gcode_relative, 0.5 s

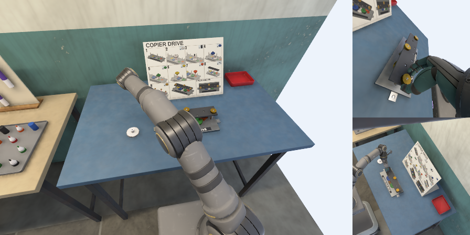R 503 132 78, 0 0 -100, -24 -97 0, 34, tips 13 16 104, 20 63 105, 5 63 105. Base. Head -9 47. Camera 19 147 574, 68 -11 -73, -16 -99 0

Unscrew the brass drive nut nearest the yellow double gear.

G91 G1 X-0.7 Y-0.3 Z-1.7 A0.0 B0.0 C0.0 S34.9
